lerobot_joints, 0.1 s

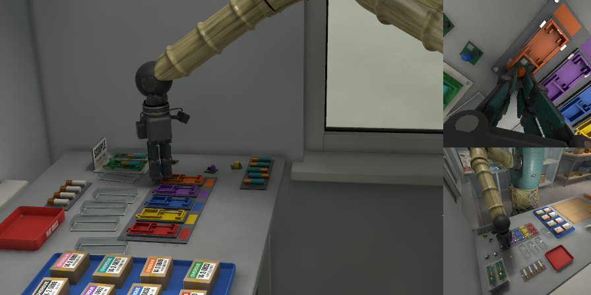R joints 117 36 24 74 -47 -55 -26, 873 -469 35, 0 1 -100, -59 81 0, 12. Torso joints 509. Base. Camera 188 883 655, 34 -87 -35, -94 -35 -4
{"j1.pos": 117.1, "j2.pos": 35.9, "j3.pos": 23.5, "j4.pos": 73.5, "j5.pos": -46.9, "j6.pos": -54.8, "j7.pos": -26.1, "grip.pos": 11, "t1.pos": 509.2, "forward.pos": 0.0, "left.pos": 0.0, "turn_left.pos": 0.0}

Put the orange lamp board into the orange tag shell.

{"j1.pos": 117.1, "j2.pos": 35.9, "j3.pos": 23.5, "j4.pos": 73.6, "j5.pos": -46.9, "j6.pos": -54.7, "j7.pos": -26.0, "grip.pos": 21, "t1.pos": 509.2, "forward.pos": 0.0, "left.pos": 0.0, "turn_left.pos": 0.0}
